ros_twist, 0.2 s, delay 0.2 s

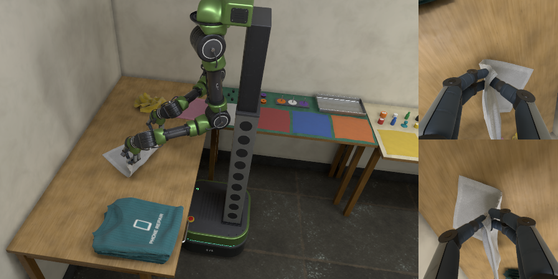R 383 59 913, 26 -7 -96, -93 25 -27, 2, tips 0 -9 142, 12 9 144, -12 11 145. L 443 295 909, 26 -7 -96, 87 -41 27, 0, tips 0 6 143, 12 -8 145, -12 -7 144. Base. Camera -77 1452 2113, 8 -75 -65, -99 -14 5

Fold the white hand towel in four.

right_twist: {linear: {x: -0.056, y: 0.015, z: -0.066}, angular: {x: 0.00, y: -0.02, z: 0.00}}
right_gripper: {position: 0.000}
right_thumb: {thumb_x: 0.000, thumb_y: 0.000, thumb_z: 0.000}
right_index: {index_x: 0.000, index_y: 0.000, index_z: 0.000}
right_middle: {middle_x: 0.000, middle_y: 0.000, middle_z: 0.000}
left_twist: {linear: {x: -0.056, y: 0.014, z: -0.068}, angular: {x: -0.01, y: -0.05, z: 0.00}}
left_gripper: {position: 0.000}
left_thumb: {thumb_x: 0.000, thumb_y: 0.000, thumb_z: 0.000}
left_index: {index_x: 0.000, index_y: 0.000, index_z: 0.000}
left_middle: {middle_x: 0.000, middle_y: 0.000, middle_z: 0.000}
cmd_vel: {linear: {x: 0.000, y: 0.000}, angular: {z: 0.00}}
